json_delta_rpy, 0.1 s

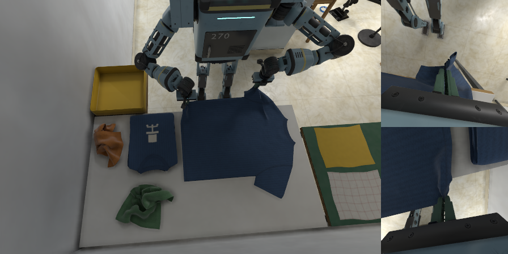R 309 -242 83, -8 1 -100, -1 -100 -1, 4. L 238 201 120, -8 -1 -100, 2 100 -1, 4. Base. Camera 862 -261 1114, -35 3 -94, 6 100 1

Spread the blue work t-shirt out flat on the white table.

{"right": {"position": {"x": 5.0, "y": -0.2, "z": 5.0}, "rotation": {"roll": -0.2, "pitch": 1.5, "yaw": 0.0}, "grip": 0.05}, "left": {"position": {"x": 9.4, "y": -0.2, "z": 11.2}, "rotation": {"roll": -0.2, "pitch": 1.2, "yaw": 0.0}, "grip": 0.05}}
